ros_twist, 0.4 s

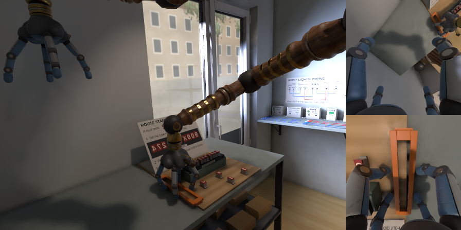R 620 -32 27, 0 0 -100, 72 69 0, 99, tips 0 -59 179, 59 0 179, 0 59 179, -59 0 179. L 763 340 534, 0 0 -100, 0 -100 0, 195, tips 0 110 179, 110 0 179, 0 -110 179, -110 0 179. Base. Camera 43 412 483, 78 -60 -18, -62 -78 -8

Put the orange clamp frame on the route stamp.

right_twist: {linear: {x: 0.000, y: 0.000, z: 0.000}, angular: {x: 0.00, y: 0.00, z: 0.00}}
right_gripper: {position: 0.088}
right_thumb: {thumb_x: 0.000, thumb_y: 0.013, thumb_z: 0.000}
right_index: {index_x: -0.016, index_y: 0.000, index_z: 0.001}
right_middle: {middle_x: 0.000, middle_y: -0.016, middle_z: 0.000}
right_ring: {ring_x: 0.014, ring_y: 0.001, ring_z: 0.001}
left_twist: {linear: {x: 0.000, y: 0.000, z: 0.000}, angular: {x: 0.00, y: 0.00, z: 0.00}}
left_gripper: {position: 0.195}
left_thumb: {thumb_x: 0.000, thumb_y: 0.000, thumb_z: 0.000}
left_index: {index_x: 0.000, index_y: 0.000, index_z: 0.000}
left_middle: {middle_x: 0.000, middle_y: 0.000, middle_z: 0.000}
left_ring: {ring_x: 0.000, ring_y: 0.000, ring_z: 0.000}
cmd_vel: {linear: {x: 0.000, y: 0.000}, angular: {z: 0.000}}
